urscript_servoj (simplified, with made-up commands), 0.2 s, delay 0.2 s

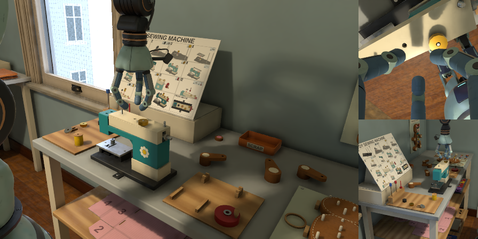R joints -9 6 119 -1 47 159, 375 61 202, 0 1 -100, -86 -50 0, 34, tips 0 -26 147, 21 12 146, -22 13 146. Torso joints 271. Base. Camera -125 -429 435, 76 53 -37, 58 -81 5
servoj([-0.1563, 0.1079, 2.0742, -0.0218, 0.8205, 2.7835])
rq_move(194)
set_thumb([0.000, -0.026, 0.147])
set_index([0.021, 0.012, 0.146])
set_middle([-0.022, 0.013, 0.146])
set_torso([0.271])
set_base([0.000, 0.000, 0.0000])

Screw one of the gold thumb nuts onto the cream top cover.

servoj([-0.0831, 0.1195, 2.1079, -0.0163, 0.7750, 2.8754])
rq_move(191)
set_index([0.022, 0.012, 0.147])
set_middle([-0.023, 0.013, 0.146])
set_base([0.000, 0.000, 0.0002])
